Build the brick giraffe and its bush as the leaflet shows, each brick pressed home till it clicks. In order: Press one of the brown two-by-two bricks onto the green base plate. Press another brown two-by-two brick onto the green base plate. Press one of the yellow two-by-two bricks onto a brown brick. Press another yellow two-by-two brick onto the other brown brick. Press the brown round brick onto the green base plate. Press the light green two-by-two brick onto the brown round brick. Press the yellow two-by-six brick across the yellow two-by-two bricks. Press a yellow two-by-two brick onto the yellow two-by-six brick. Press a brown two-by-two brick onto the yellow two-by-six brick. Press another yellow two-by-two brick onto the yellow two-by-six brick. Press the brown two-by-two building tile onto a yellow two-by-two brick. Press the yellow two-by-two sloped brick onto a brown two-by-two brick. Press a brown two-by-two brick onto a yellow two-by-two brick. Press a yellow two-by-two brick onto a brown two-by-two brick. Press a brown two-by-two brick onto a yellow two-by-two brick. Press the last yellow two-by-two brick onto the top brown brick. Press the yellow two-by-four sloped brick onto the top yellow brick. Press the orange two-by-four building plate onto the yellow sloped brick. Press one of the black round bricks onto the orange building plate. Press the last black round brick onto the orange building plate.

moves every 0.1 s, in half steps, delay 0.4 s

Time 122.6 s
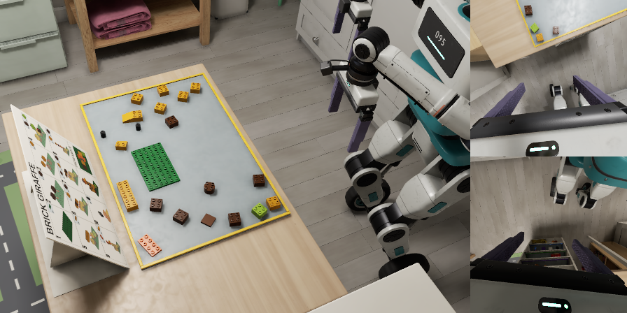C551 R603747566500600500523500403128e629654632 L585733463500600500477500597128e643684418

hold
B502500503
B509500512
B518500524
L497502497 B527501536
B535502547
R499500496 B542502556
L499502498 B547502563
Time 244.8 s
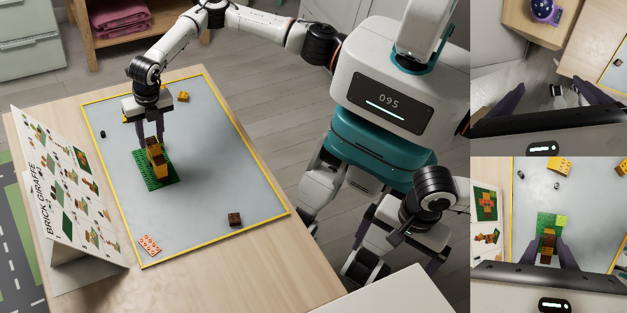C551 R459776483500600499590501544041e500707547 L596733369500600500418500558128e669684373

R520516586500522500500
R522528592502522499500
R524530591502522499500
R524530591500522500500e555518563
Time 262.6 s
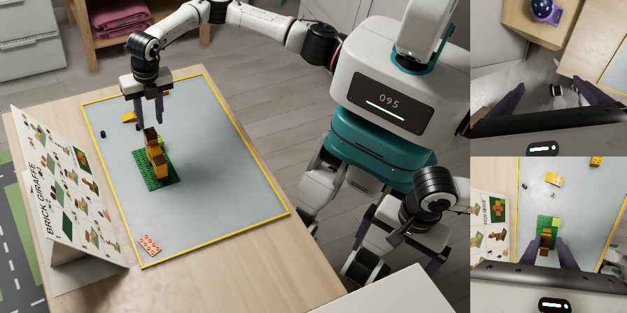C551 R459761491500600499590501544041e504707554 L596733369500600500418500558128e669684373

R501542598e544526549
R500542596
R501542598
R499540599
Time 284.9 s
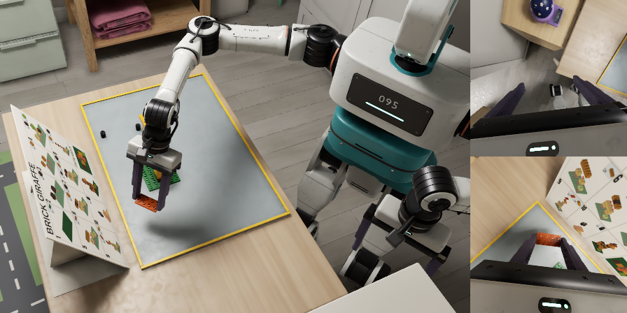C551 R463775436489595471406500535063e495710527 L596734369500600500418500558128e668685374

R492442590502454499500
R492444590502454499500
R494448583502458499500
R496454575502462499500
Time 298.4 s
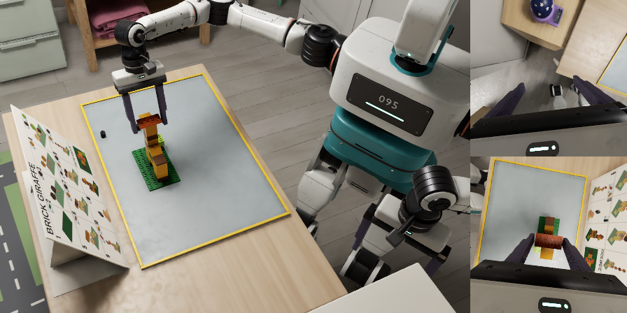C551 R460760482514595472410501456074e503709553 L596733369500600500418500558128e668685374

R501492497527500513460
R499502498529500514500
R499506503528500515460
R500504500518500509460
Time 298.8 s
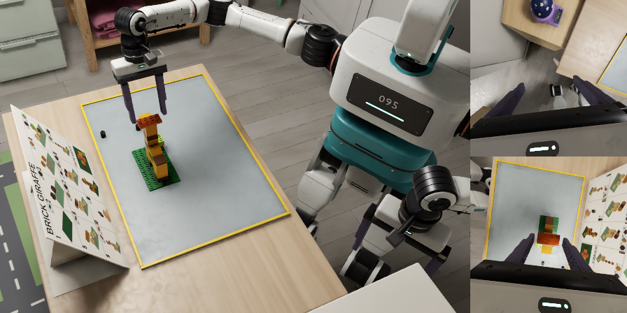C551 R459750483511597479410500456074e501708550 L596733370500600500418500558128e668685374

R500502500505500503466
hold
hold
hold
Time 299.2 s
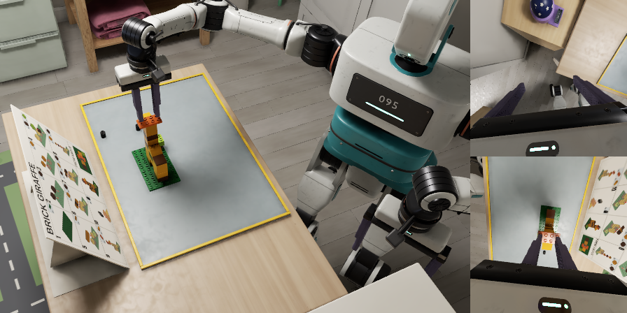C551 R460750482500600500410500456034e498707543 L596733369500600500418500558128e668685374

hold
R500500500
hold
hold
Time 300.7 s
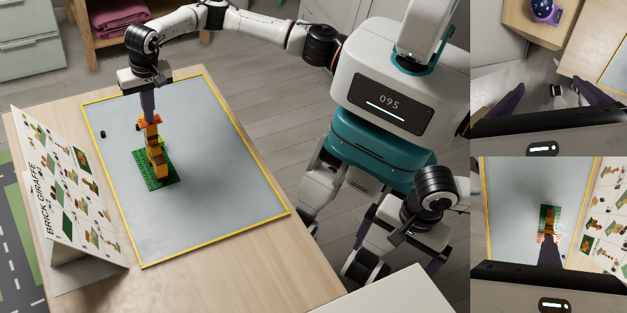C551 R460753482499600500410499456000e499708543 L596733370500600500418500558128e668685374

R500538500
R500540500
R498544501
R498546501
R498548501
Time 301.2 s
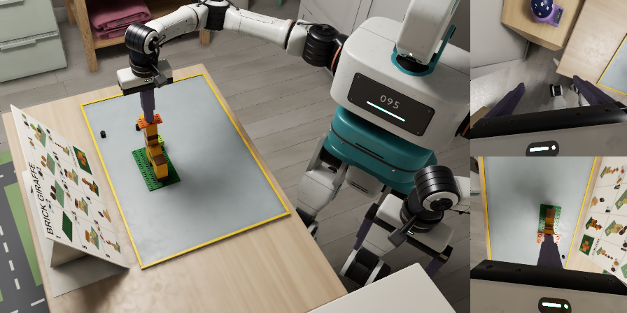C551 R460753482499600500410499456000e499708543 L597733370500600500418500558128e669685374

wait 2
R498532501
R500518500
R498504501
R500494500500500500540
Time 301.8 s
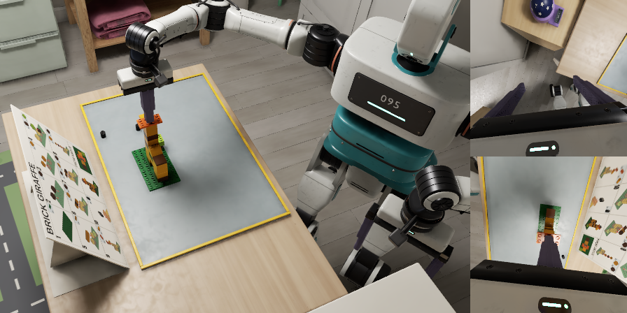C551 R460753482499600499410499456000e499708543 L597733370499600500418500558128e669685374

R500490500500500500540
R500490500500500500540
R499496498500500500540
R499498498500500500540
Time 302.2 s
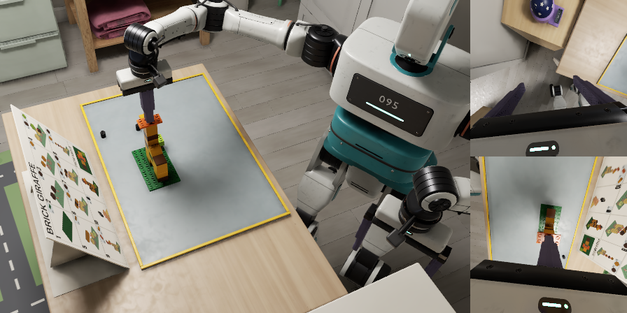C551 R460753482500600501410501456000e498708542 L596734369500600500418500558128e668685374

R500500500500500500540
R500500500500500500536
hold
hold
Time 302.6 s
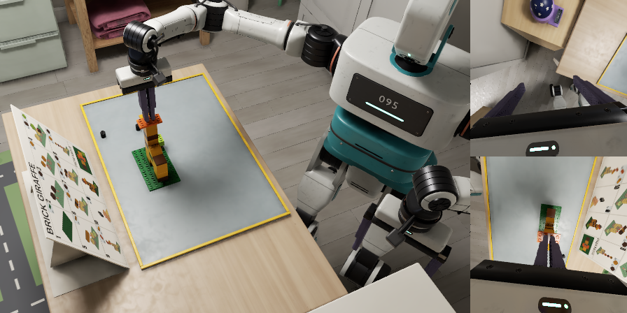C551 R460751482500600501410501456027e498707542 L596733369500600500418500558128e668685374

R501514502
R501526502
R500528500
R500524500
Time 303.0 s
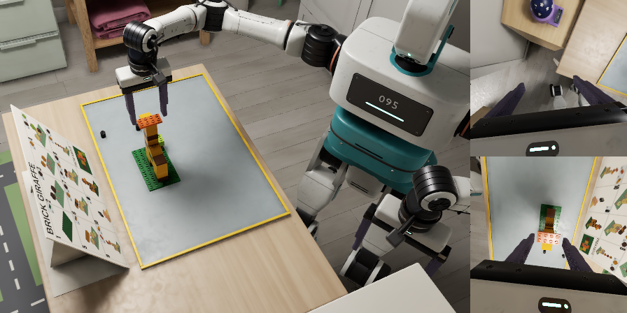C551 R460751482500600501410501456074e498707542 L596733369500600500418500558128e668685374

R500518500
R500510500
hold
hold
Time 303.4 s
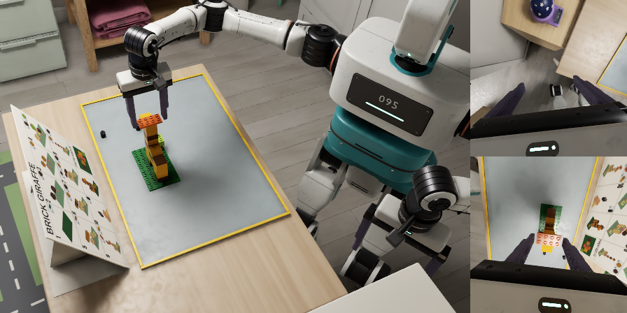C551 R460756483500600501410501456074e499708543 L596733370500600500418500558128e668685374

R500500500500498500478
hold
hold
hold
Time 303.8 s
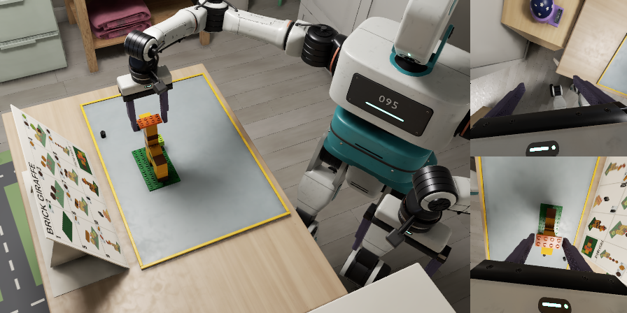C551 R460758483500600501410501456074e499709543 L596733369500600500418500558128e668685374

hold
hold
hold
hold
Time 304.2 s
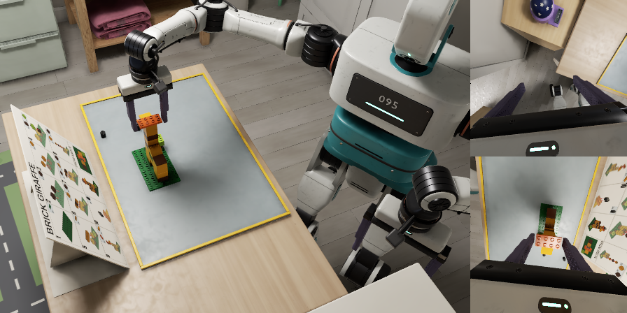C551 R460757483500600501410501456063e499709543 L596733369500600500418500558128e668685374

R500496500
R500494500
hold
hold
R500498500
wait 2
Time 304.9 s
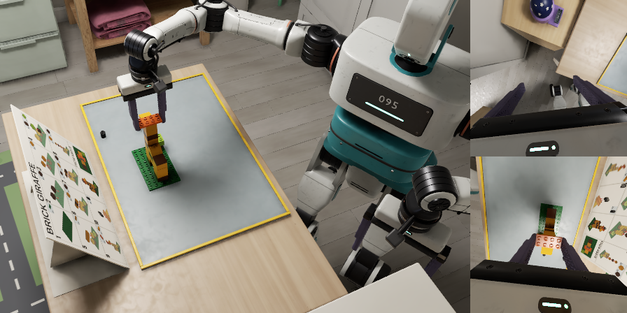C551 R460757483500600501410501456063e499709543 L596733369500600500418500558128e668685374

R500502500
R500504500
R500504500
R500502500500500500511
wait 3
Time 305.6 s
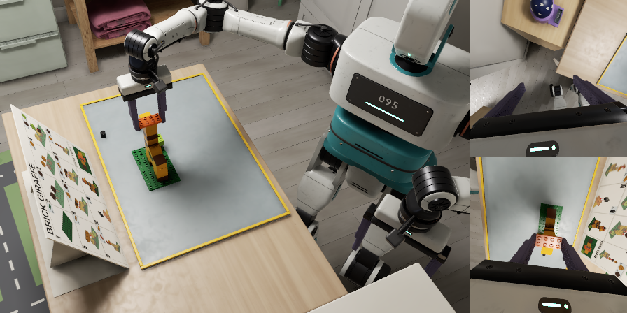C551 R460757483500600501410501456063e499709543 L596733369500600500418500558128e668685374

hold
hold
R500484500
R499466504500504500500
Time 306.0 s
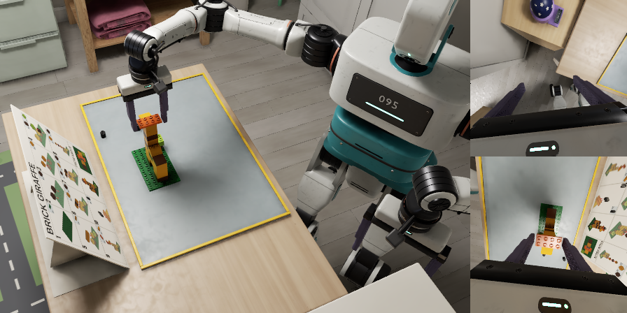C551 R460757483500600501410501456074e499709543 L596733369500600500418500558128e668685374

R494450514500512500500
R487448527500520500500
R478486544500534500500
R471532561500546500460
R469560568500550500460
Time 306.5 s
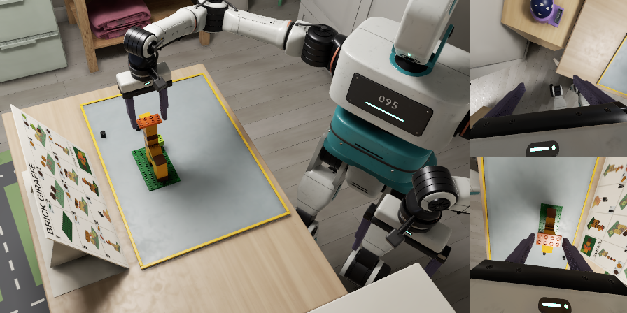C551 R459753483500600501409501458074e498708543 L596734369500600500418500558128e668685374

R469566564500548500460
R473568561500546500500
R472570559501546502500
R473572556501542502466
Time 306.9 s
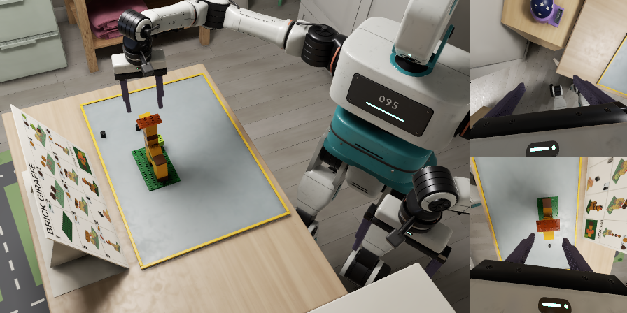C551 R454753494501600500401501485074e501708549 L596734369500600500418500558128e668685374

R476576551500536500500
R483576539500528500500
R487570527501520502500
R492558515499512503500
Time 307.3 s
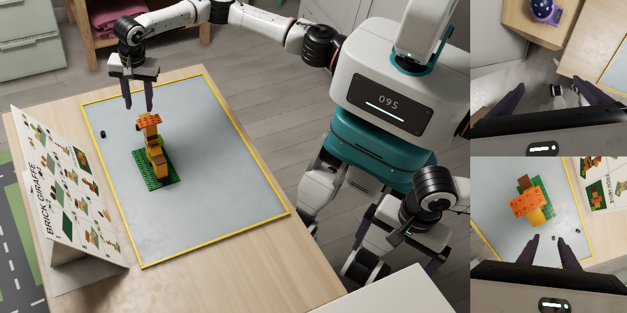C551 R449766506501600500401501517038e504710555 L596733369500600500418500558128e669685374

R496546508
R499530503500502500500
R499516498
R499508498
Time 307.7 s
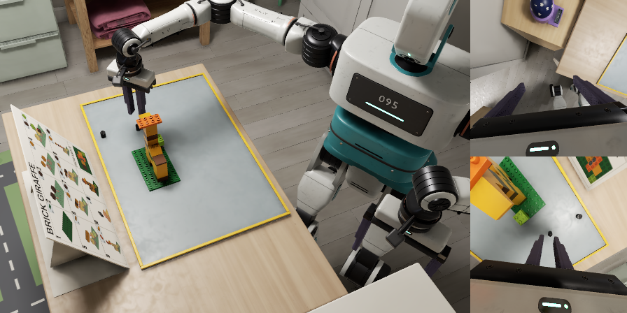C551 R444784515501600500408501539025e506711558 L596733369500600500418500558128e669685374

hold
hold
hold
hold
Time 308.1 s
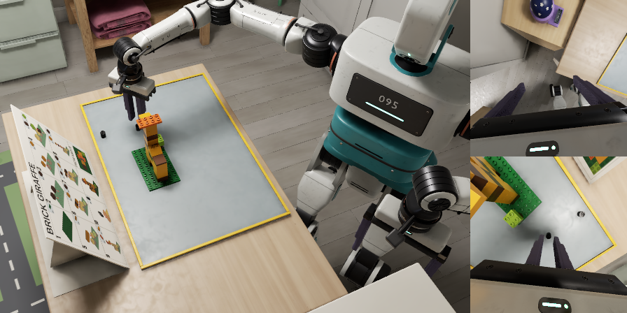C551 R444790516501600500409501541025e505711557 L596734369500600500418500558128e669685374

R500508500
R500520500
R502530499
R499534498
R500526500
R500514500
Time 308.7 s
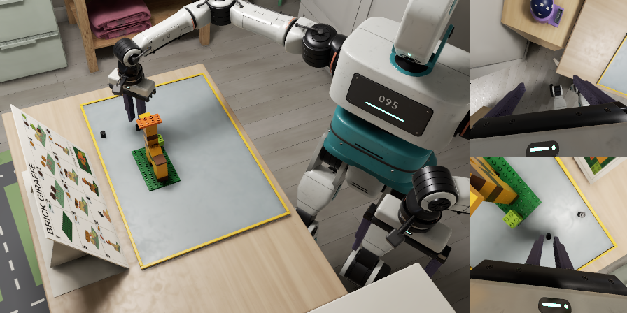C551 R444792516501600500409500541025e505712557 L596733369500600500418500558128e668685374

hold
hold
R500500500500500500474
hold
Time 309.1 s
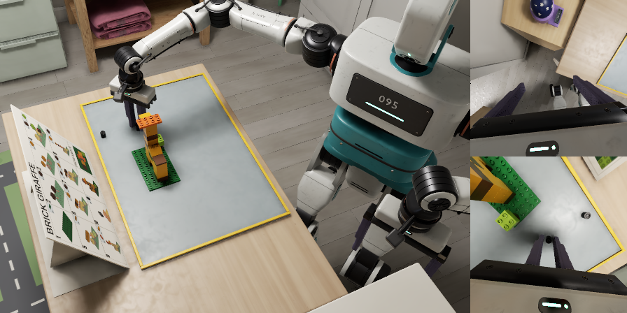C551 R444798516501600500409501541025e504712556 L596734369500600500418500558128e668685374

R500502500
hold
hold
hold
R500482500
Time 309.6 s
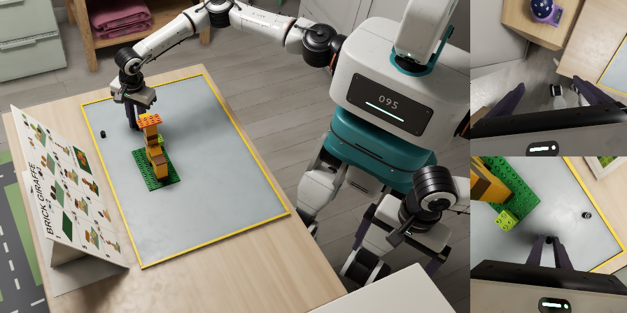C551 R444798516501600500409501541015e504712556 L596733369500600500418500558128e668685374

R500460500
R500438500
R500420500
R500404500
R501396497500498500500
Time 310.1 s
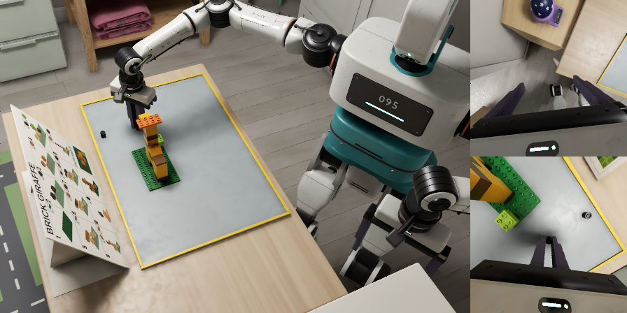C551 R444796516501600500409500541014e505712557 L596734369500600500418500558128e668685374

R507396487500490500500
R515400474502480499500
R525412452502466499500
R534428435502452499500
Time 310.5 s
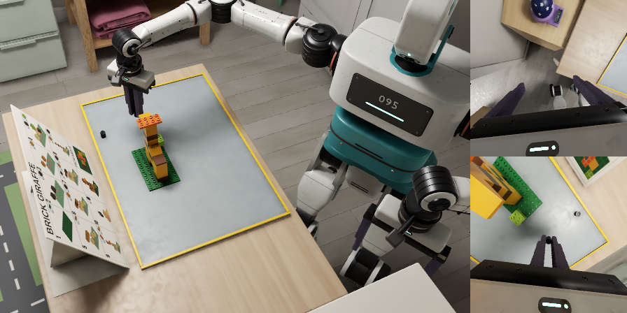C551 R444780516500600500409500541014e506710558 L596733369500600500418500558128e668685374

R543444422501442497500
R545456415499438498500
R544466417499442498500
R538472427500448500500
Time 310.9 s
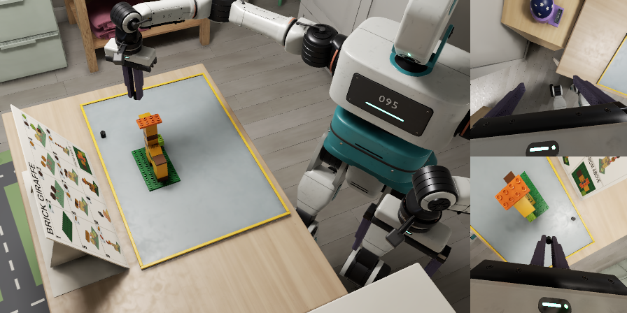C551 R448756508500600500402500522014e503709553 L596733370500600500418500558128e668685374

R530482442500456500500e491492469
R522494457499468498500
R515504474499482498500
R507508489499492498500
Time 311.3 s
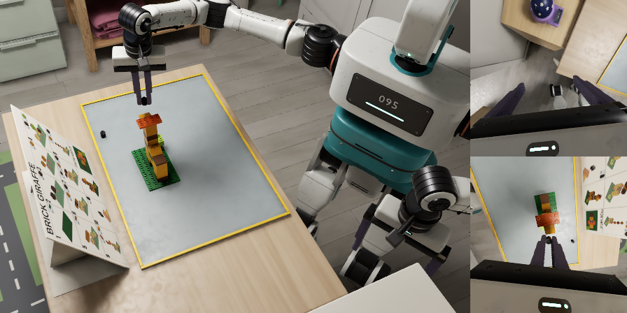C551 R458746490500600501403500477014e499709544 L596734369500600500418500558128e668685374

R503506495498496501500
hold
hold
hold
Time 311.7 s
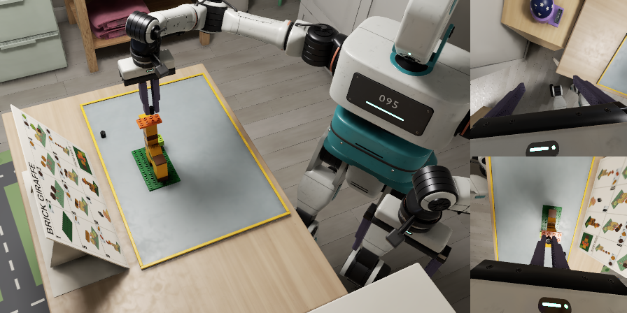C551 R462745482500600501410501457014e498708541 L596734369500600500418500558128e669685374

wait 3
R500510500
R500520500
R500522500
R500520500
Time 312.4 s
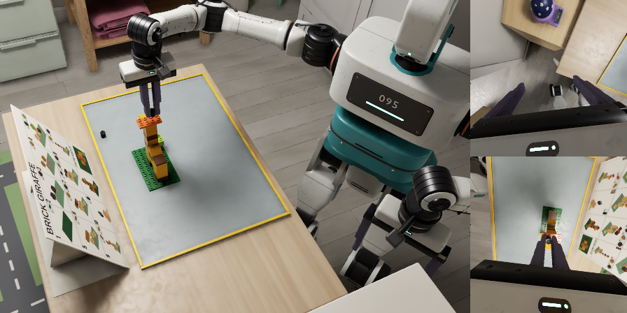C551 R462746482500600500410500456014e498708541 L596733369500600500418500558128e669685374

R500516500
R500516500
R500516500
R498522501
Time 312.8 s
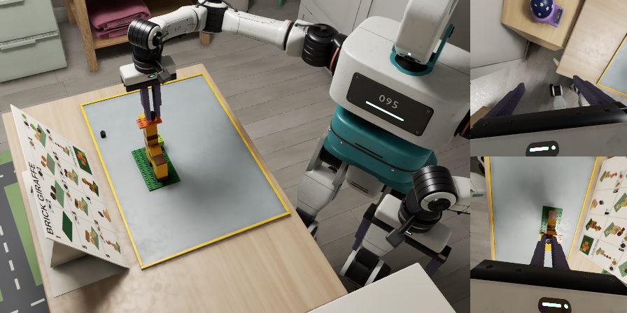C551 R462749482500600500410500456014e498709542 L596733369500600500418500558128e669685374

hold
R498522501
hold
hold
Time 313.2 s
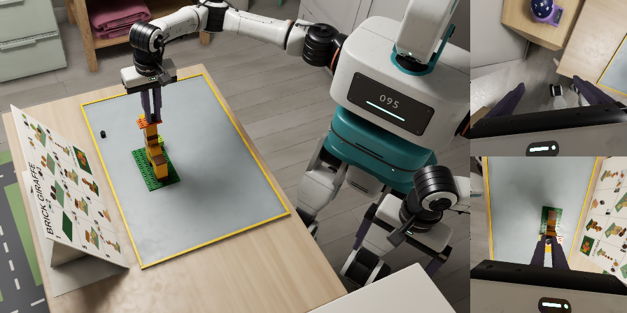C551 R462751482499600499410499456014e499709543 L596733370500600500418500558128e669685374

R498510501
R500500500
R499492498
R499488498
R500490500
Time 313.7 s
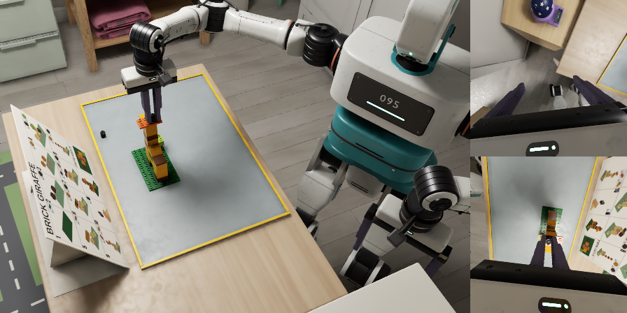C551 R462751482499600499410499456014e499709543 L596734370500600500418500558128e669685374

hold
hold
hold
hold
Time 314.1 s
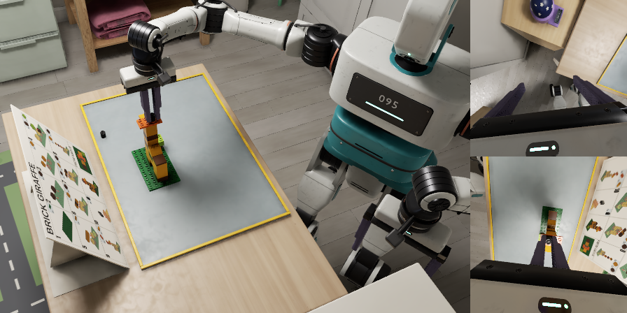C551 R462750482500600500410500456014e498709542 L596733369500600500418500558128e669685374

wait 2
R500506500
R500512500
R500514500
R499514498
R499518498
R500522500
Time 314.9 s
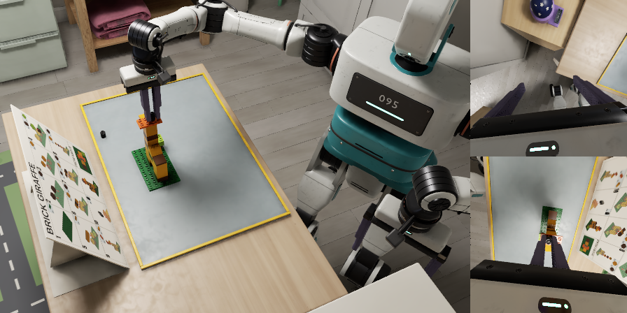C551 R462750482500600500410500456014e498709542 L596733369500600500418500558128e669685374

R500524500
hold
hold
R500508500
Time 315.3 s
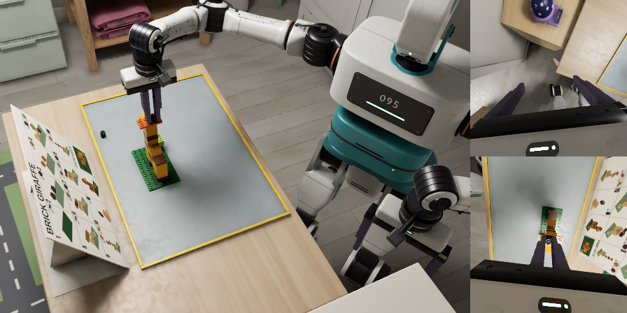C551 R462751482499600499410499456015e499709543 L596733370500600500418500558128e669685374

R500502500501500497511
R500500500
R500498500
hold
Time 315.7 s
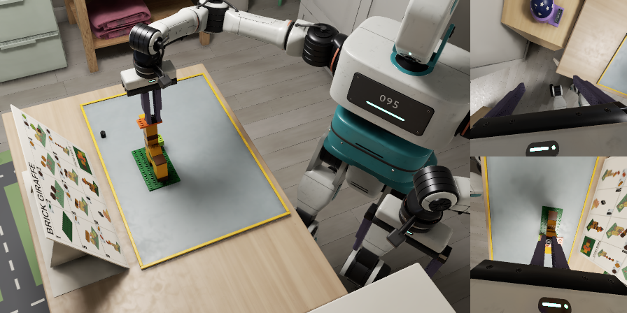C551 R462752482500600500410500456014e499709543 L596734370500600500418500558128e669685374

hold
hold
hold
hold
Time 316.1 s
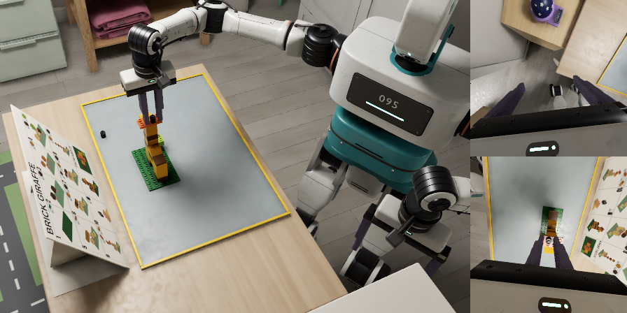C551 R462752482501600500410501456025e498709542 L596733369500600500418500558128e669685374

R500484500
R496466501501498502500
R485452507501494502500
R475450514502488499500e496474487 Le501500502
R458480526503478501500e498476492
R440522537503470503500e501494502
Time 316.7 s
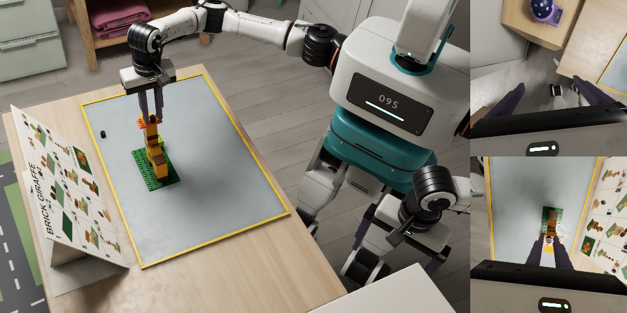C551 R462750482500600500410501456025e498709542 L596733370500600500418500558128e669685374

R433554540505468503500
R433564540504468505500
R436566536504468505500
R436566536504470505500
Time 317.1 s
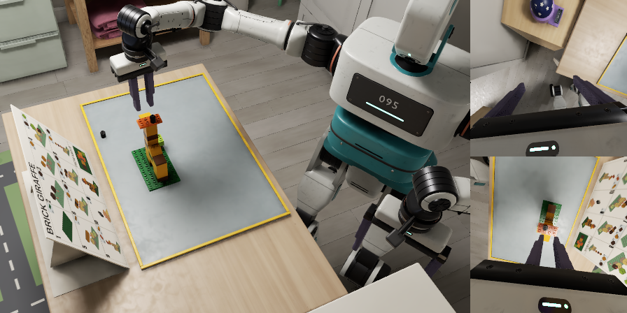C551 R455743486499600502417500445025e498705539 L596733369500600500418500558128e669685374

R435566535504470505500
R437566534502468506500
R439568533501468504500
R441570533501472504500
